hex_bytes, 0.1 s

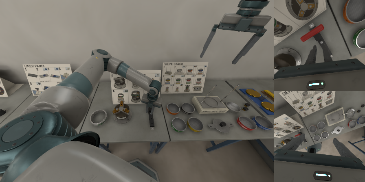R 403 214 435, 0 100 0, 87 0 -49, 128. L 96 621 371, -1 100 0, 93 1 -36, 25. Base. Camera 687, 0 72 69, 100 0 0

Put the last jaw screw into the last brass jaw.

80080080080080080000080781681E8008007EDCDF800800800
